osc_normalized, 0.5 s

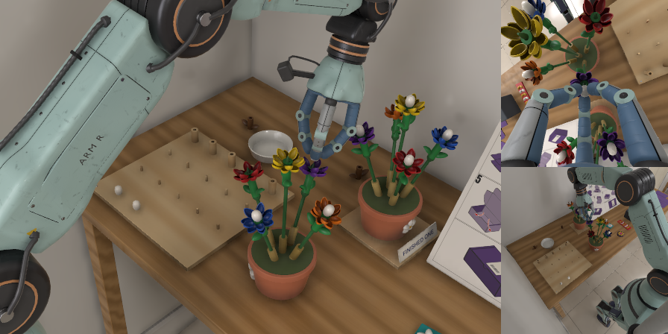R 496 -52 1018, -37 -5 -93, 80 48 -35, 9, tips 0 -12 146, 12 6 147, -11 6 146. Base. Camera -164 -546 1658, 55 54 -64, 71 -71 2

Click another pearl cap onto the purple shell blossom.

[-0.027, -0.007, -0.056, 0.000, 0.000, 0.000, 1.00, 0.000, 0.000, 0.000, 0.000, 0.000, 0.000, 0.000, 0.000, 0.000, 0.000, 0.000, 0.000]
